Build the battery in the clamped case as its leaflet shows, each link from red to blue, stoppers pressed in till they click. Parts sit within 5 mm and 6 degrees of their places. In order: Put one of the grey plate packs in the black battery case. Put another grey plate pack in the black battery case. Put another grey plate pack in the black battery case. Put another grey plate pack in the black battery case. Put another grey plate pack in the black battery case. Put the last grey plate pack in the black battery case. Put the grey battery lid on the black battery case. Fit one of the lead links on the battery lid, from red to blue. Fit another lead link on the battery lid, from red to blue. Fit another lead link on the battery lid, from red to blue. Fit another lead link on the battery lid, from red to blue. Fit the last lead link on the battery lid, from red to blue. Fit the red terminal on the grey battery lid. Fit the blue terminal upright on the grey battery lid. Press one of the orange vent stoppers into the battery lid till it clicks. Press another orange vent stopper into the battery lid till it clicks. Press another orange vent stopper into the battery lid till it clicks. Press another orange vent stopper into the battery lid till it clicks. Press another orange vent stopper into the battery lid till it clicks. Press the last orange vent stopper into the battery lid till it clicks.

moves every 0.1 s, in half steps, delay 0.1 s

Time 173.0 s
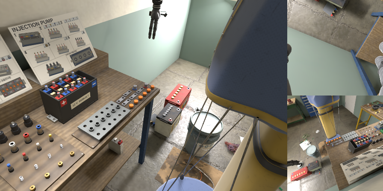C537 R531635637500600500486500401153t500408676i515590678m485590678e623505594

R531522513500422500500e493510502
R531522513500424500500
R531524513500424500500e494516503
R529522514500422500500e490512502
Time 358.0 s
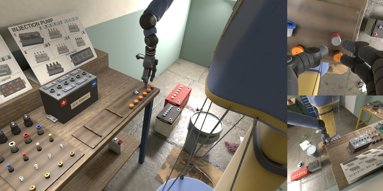C537 R520665511502600504543496590021t500477676i515520677m485520677e569519585

R490536507t500499501i500502501m500502501e493546493
R494536506e487538490
R497528503e481522490
R501518501
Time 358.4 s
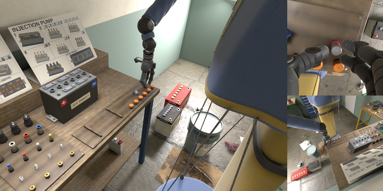C537 R518672513502600504543495590022t500477676i515521678m485521678e570526585

Ri500501500m500501500
R504502501
Rt500504500i500495500m500495500
Rt500505500
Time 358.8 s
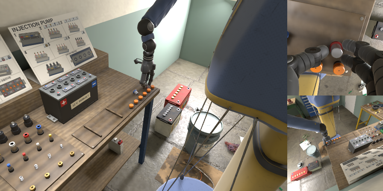C537 R518673513502600504543495590023t500477676i515522678m485522678e569527584

Rt500505500i500494500m500495500
Rt500505500i500494500m500494500
Rt500505500i500494500m500495500
Rt500499500i500499500m500494500
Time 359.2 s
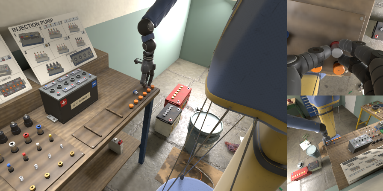C537 R518673513502600504543495590011t500482677i515516679m485515678e569527584

Rt500502499i500497498m500499499
Rt500506497i500494497m500496498
Rt500511496i500491497m500495497
Ri500493498
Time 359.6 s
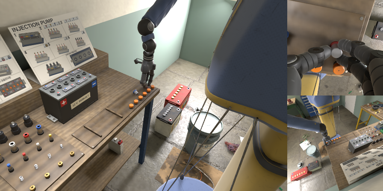C537 R518673513502600504543495590009t500483676i515514678m485513678e569527584

Rt500509497
Ri500493497
Rm500494498
hold
